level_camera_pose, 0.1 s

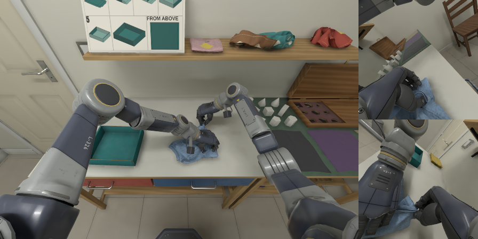R 124 547 497, 0 100 0, -97 0 24, 0, tips 14 39 124, 20 52 126, 3 46 125, -13 46 122, -28 49 109. L 146 607 377, 17 99 2, -98 17 -10, 28, tips 15 -25 124, 21 -69 126, 4 -69 125, -13 -69 122, -28 -71 109. Base. Head 0 46. Camera 1445, 0 72 69, 100 0 0
R531637374500600500403500524000t500500500i500500500m500500500r500500500l500500500 L536652344517599502402517490028t500500500i500500500m500500500r500500500l500500500 B500500500 E500500

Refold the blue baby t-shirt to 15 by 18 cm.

Rt504520492i500487495m501495497r500501500 Lt500501500i500499500 E500499
